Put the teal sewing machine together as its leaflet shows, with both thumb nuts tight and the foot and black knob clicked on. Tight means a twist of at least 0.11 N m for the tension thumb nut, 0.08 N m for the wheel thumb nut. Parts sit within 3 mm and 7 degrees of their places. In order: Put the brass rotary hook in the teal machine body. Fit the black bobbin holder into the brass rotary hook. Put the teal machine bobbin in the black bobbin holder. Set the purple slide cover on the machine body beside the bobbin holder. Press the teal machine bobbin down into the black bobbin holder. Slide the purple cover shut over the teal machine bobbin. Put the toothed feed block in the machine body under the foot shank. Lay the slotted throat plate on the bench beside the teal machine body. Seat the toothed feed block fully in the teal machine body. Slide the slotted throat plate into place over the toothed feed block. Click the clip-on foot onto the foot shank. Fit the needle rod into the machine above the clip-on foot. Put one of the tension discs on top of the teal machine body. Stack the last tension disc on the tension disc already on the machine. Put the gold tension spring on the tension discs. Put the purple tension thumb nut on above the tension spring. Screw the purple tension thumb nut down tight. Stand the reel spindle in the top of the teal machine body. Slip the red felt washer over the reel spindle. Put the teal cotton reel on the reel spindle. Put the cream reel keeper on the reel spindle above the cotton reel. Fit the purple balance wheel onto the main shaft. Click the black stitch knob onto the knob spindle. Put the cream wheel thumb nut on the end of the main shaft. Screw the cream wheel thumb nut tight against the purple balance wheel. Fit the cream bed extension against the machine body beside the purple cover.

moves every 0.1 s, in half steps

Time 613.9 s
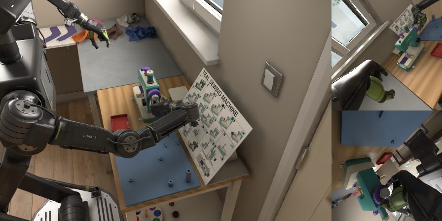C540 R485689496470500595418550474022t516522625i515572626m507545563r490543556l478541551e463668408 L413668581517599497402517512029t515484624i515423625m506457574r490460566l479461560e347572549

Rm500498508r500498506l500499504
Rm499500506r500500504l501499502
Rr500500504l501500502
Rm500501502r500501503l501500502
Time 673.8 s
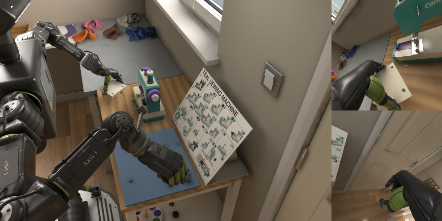C540 R502659367517598496594482472023t515520624i515573625m507544574r490540566l478539559e424626315 L427710550500600499438499421096t517516621i521394624m504396625r487396621l472400605e348644570

L524438522500518500500
L536442530500522500500
L545450538500524500500
L550460544500526498500t498476505
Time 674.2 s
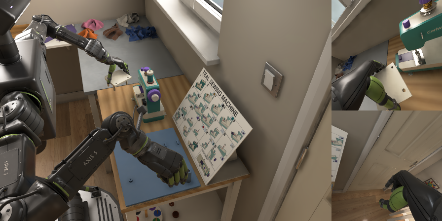C540 R502659367517598496594482472023t515520624i515573625m507544574r490540566l478539559e424626315 L436699557500600499426499433096t517516621i521394624m504396625r488396621l472400605e347636571

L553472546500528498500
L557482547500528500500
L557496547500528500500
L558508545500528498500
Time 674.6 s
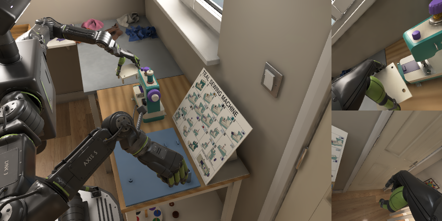C540 R502659367517598496594482472023t515520624i515573625m507544574r490540566l478539559e424626315 L448697567500600498414499450096t516517621i521394624m504396625r488396621l472400605e351640571

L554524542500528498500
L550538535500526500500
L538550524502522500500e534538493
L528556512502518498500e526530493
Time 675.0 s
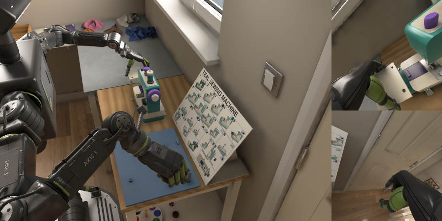C540 R502659367517598496594482472023t515520624i515573625m507544574r490540566l478539559e424626315 L458704573499600498406499465096t516517621i521394624m504396625r488396621l472400605e359649570

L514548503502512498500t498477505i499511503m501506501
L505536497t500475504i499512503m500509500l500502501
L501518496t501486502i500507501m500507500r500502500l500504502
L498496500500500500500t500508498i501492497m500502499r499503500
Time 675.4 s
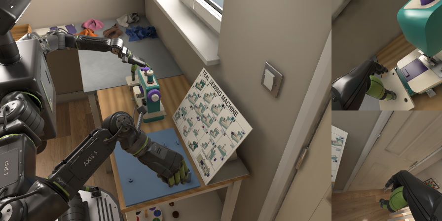C540 R502659367517598496594482472023t515520624i515573625m507544574r490540566l478539559e424626315 L460712574500600499405499470068t515491627i520410628m504406626r488402622l472402606e361653569

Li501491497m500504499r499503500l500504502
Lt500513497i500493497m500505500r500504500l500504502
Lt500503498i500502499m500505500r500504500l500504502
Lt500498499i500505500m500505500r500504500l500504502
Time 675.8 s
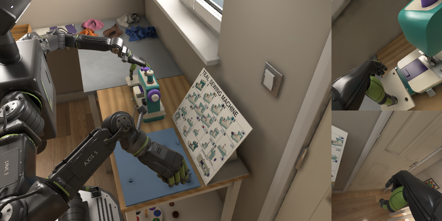C540 R502659367517598496594482472023t515520624i515573625m507544574r490540566l478539559e424626315 L460711574499600499405499470077t515500624i521405625m504411625r488407622l472408608e361653569

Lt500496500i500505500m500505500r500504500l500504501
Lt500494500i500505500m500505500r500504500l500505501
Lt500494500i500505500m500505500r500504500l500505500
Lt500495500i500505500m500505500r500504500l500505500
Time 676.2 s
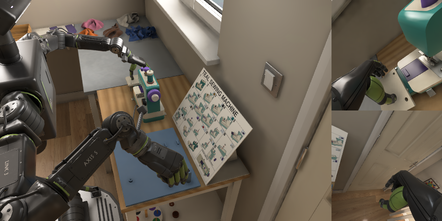C540 R502659367517598496594482472023t515520624i515573625m507544574r490540566l478539559e424626315 L460711574499600499405499470065t515494624i521411625m504417625r488412622l472414609e361653569

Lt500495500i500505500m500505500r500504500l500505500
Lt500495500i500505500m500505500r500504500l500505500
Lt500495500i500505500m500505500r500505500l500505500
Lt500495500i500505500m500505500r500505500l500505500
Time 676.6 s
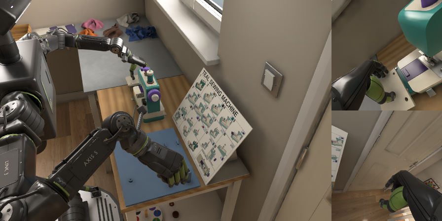C540 R502659367517598496594482472023t515520624i515573625m507544574r490540566l478539559e424626315 L460711574499600499405499470054t515489624i521416625m504422625r488417622l472420609e361653569

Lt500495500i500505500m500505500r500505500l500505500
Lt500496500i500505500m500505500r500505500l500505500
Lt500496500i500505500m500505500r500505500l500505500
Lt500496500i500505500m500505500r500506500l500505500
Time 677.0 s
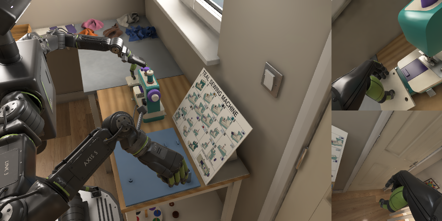C540 R502659367517598496594482472023t515520624i515573625m507544574r490540566l478539559e424626315 L460711574499600499405499470042t515483624i521423625m504429625r488424622l472427609e361653569

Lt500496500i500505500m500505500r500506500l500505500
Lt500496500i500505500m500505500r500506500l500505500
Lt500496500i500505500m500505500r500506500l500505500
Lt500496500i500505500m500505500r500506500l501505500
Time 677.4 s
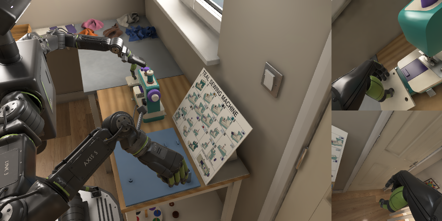C540 R502659367517598496594482472023t515520624i515573625m507544574r490540566l478539559e424626315 L460711574499600499405499470031t515479624i521429625m504435625r488431622l472433609e361653569

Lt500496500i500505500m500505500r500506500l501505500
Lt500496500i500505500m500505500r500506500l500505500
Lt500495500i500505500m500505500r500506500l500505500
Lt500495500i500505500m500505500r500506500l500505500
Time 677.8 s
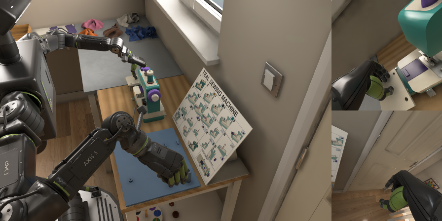C540 R502659367517598496594482472023t515520624i515573625m507544574r490540566l478539559e424626315 L460711574499600499405499470020t515474624i521435625m504441625r488438622l472439609e361653569

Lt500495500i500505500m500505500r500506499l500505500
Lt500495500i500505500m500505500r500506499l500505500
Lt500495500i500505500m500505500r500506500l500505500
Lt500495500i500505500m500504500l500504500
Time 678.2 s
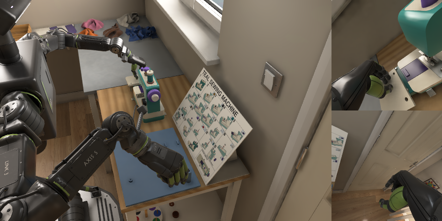C540 R502659367517598496594482472023t515520624i515573625m507544574r490540566l478539559e424626315 L460711574499600499405499470009t515468624i521441625m504447626r488446622l472445609e361653569

Lt500495500i500505500m500503500r500504500
Lt500495500i500505500
L498498500t500502500i500498500m500491500r500492500l500494500
L494496501498500500500t500515500i500486500m500475502r500480501l500478500
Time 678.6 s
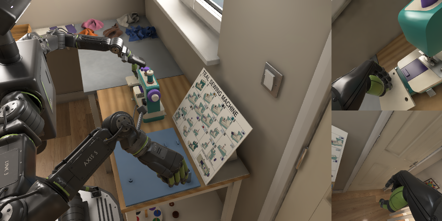C540 R502659367517598496594482472023t515520624i515573625m507544574r490540566l478539559e424626315 L460711574499600499405499470005t515465624i521444626m504445625r487444622l472444609e361653569

L487494501495498497500t500528500i500471500m500472500r500467500l500472501
L485494501493498496500t500536500i500468501m500464500r500463500l500464497
L485494501494498499500t500533499i500461498m500465498r500461498l500473494
L485494501494498499500t500534493i500464491m500459490r500468493l497465482
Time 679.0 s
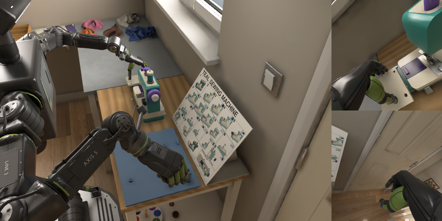C540 R502659367517598496594482472023t515520624i515573625m507544574r490540566l478539559e424626315 L458711574501600495405499469076t515500625i521409627m504407627r487405623l472407608e358650570

L485494501493498496500t501525491i500470488r500473489l500475484
L485492501493498496500t499517491i500482490l501484489
L487492501494498499500t497509494i500492495l502495495
L492494500496500499500t498505497m500498499r500498499
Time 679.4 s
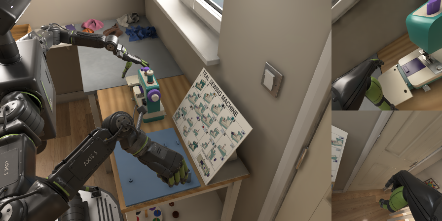C540 R502659367517598496594482472023t515520624i515573625m507544574r490540566l478539559e424626315 L455709574503599490405500468096t515525616i521379615m504379617r487378612l472383593e355647570

Lt501502498m500499499
hold
Ll499497497
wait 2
L498518500
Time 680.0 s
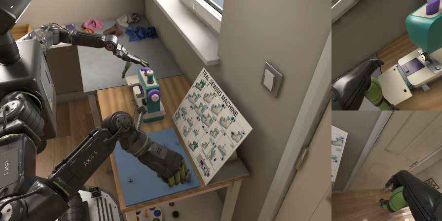C540 R502659367517598496594482472023t515520624i515573625m507544574r490540566l478539559e424626315 L455709574503599489405499468096t516524615i521379615m504378616r487378612l472384594e355647570

L498534500
L498536500
L498526502
L498514500
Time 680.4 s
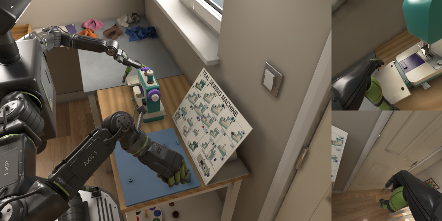C540 R502659367517598496594482472023t515520624i515573625m507544574r490540566l478539559e424626315 L454717574503599489405499468096t516524615i521379615m504378616r487378612l472384593e356650569

hold
hold
Lt499501501i500506504m500505504r500505504l500505504
Lt499496504
Lt499496503i500506504m500505504r500505504l500505504
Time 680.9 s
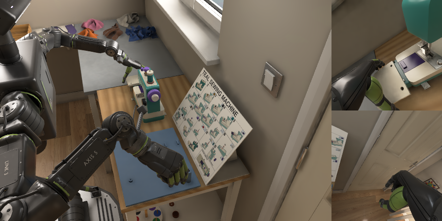C540 R502659367517598496594482472023t515520624i515573625m507544574r490540566l478539559e424626315 L454717574503599489405499468096t515523617i521384618m504382619r487382616l473391599e356650569

Lt500496502i500505503m500506503r500506504l499509506
Li500505503m500506503r500506503l499507505
Lt500498501i500505503m500506503r500507503
Lt500498501i500505503m500505503r500506503l500504502
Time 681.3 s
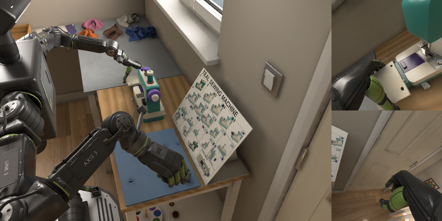C540 R502659367517598496594482472023t515520624i515573625m507544574r490540566l478539559e424626315 L454717574503599489405499468096t515519619i521389622m504389623r487390619l472399604e356650569

Lt500497502i500505503m500504503
Lt500495503i500506503m500504502r500504502l500499500
Lt500495503i500504502m500505502r500505501
Lt500499500i500501500m500506500r500505500l500499499
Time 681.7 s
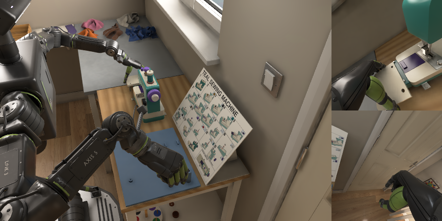C540 R502659367517598496594482472023t515520624i515573625m507544574r490540566l478539559e424626315 L454717574503599489405500468096t515518621i521393624m504394625r487395622l472400605e356650569

Lm500505500r500501500l501504502
Lt500490503i500503501m500499500l500499500
Lt499480506i500506502m500500501r500502500
Lt500473507i500511503m500503501r500503501
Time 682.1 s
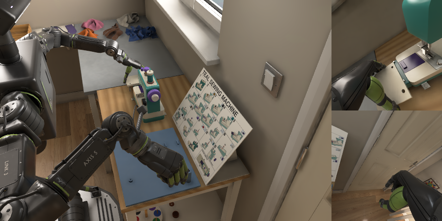C540 R502659367517598496594482472023t515520624i515573625m507544574r490540566l478539559e424626315 L454717574503599489405500468096t515518620i521394624m504395625r487395621l472402605e356650569

L500500500t500471507i500512504m500506501
L500496500r500504501
L500494500r500503501
L502490500t501473506
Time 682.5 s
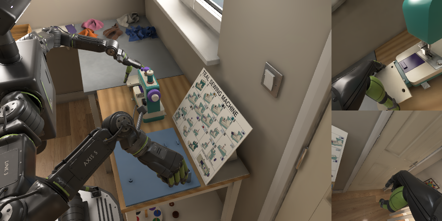C540 R502659367517598496594482472023t515520624i515573625m507544574r490540566l478539559e424626315 L454716574503599489405499468096t515516622i521393624m504395626r487395621l472401605e356650569

L504488499
L507490497504500501500
L509494496506502501500t499475505i500513504m500507501
L511494496506502501500
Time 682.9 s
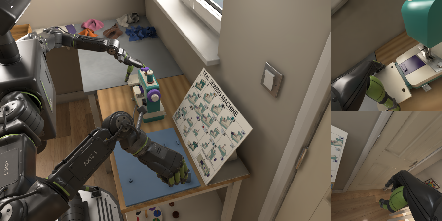C540 R502659367517598496594482472023t515520624i515573625m507544574r490540566l478539559e424626315 L456715574502600492405499469096t516516622i521393624m504395626r487395622l472401605e357651569

L511494498508502502500
L511496498508502502500
L511496496508502502500
L509496496508500502500
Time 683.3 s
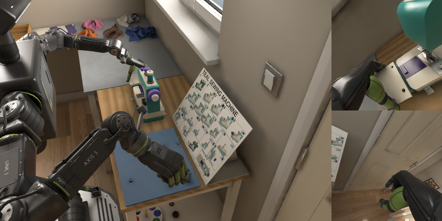C540 R502659367517598496594482472023t515520624i515573625m507544574r490540566l478539559e424626315 L459714574501600498405500470096t515516622i521393624m504395626r487395622l472401605e359653569

L509496496506500501500
L505496497
hold
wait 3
L500498500
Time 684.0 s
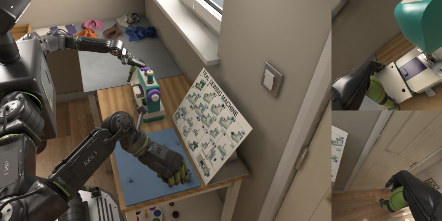C540 R502659367517598496594482472023t515520624i515573625m507544574r490540566l478539559e424626315 L460714573500600499405500470096t515516622i521393624m504395626r487395622l472401605e361654569

L504498501498498500500
L504498501
L500502500t498475505r501504501
L498504500
